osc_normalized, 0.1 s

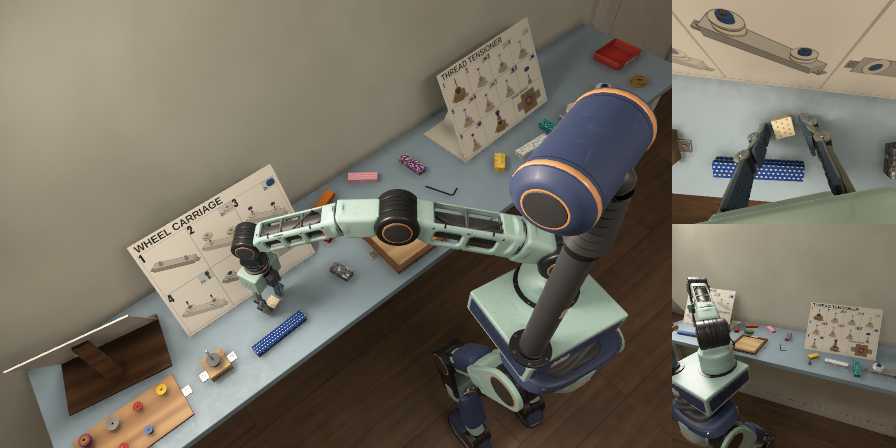R 386 591 28, 0 0 -100, 54 -84 0, 50. Base. Camera -335 613 1217, 58 -19 -79, -44 -89 -10

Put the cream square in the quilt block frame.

[0.000, 0.000, 0.000, 0.000, 0.000, 0.000, 0.65, 0.000, 0.000, 0.000]
